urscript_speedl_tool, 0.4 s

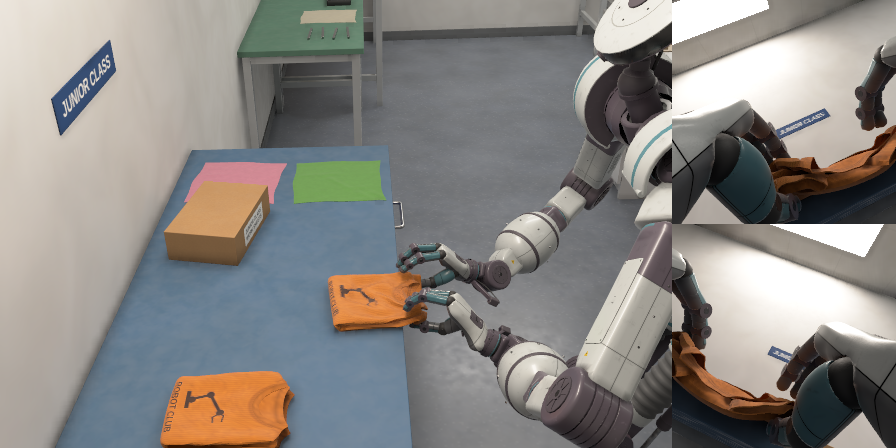R 139 1068 1545, -95 20 -25, -20 -98 -4, 36, tips 21 30 153, 30 86 154, 6 86 155. L 143 1067 1386, -93 22 28, 21 98 -6, 36, tips 21 -30 153, 30 -86 155, 6 -86 154. Base. Camera 1892, -2 51 86, 100 4 0

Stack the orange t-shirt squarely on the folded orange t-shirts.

speedl(in_tool([-0.003, 0.004, 0.007, 0.00, 0.00, 0.00]), a=5) # right
rq_move(196) # right
set_thumb([0.001, 0.012, -0.001]) # right
set_index([0.000, -0.009, 0.000]) # right
set_middle([0.000, -0.013, 0.000]) # right
speedl(in_tool([-0.003, 0.000, 0.002, 0.00, 0.00, 0.00]), a=5) # left
rq_move(199) # left
set_thumb([0.000, -0.013, 0.000]) # left
set_index([0.000, 0.012, 0.000]) # left
set_middle([0.000, 0.013, 0.000]) # left
set_base([0.000, 0.000, 0.000])
